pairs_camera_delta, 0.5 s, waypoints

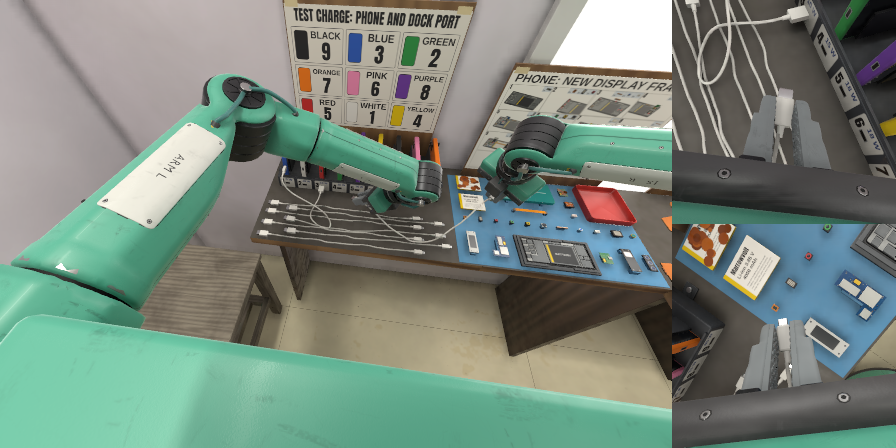R 375 -69 636, 24 29 93, 58 72 -38, 11. L 66 -69 733, -56 8 83, 60 -65 47, 15. Base. Camera 631, 0 -59 -81

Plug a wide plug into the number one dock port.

R: position x=-119 y=-8 z=+9 rotation rx=+1.0 ry=-43.7 rz=-6.4 grip=-11 | L: position x=-81 y=-7 z=-38 rotation rx=+0.1 ry=+11.9 rz=+17.0 grip=-15 | base forward=+0 left=+0 turn_left=+0.0
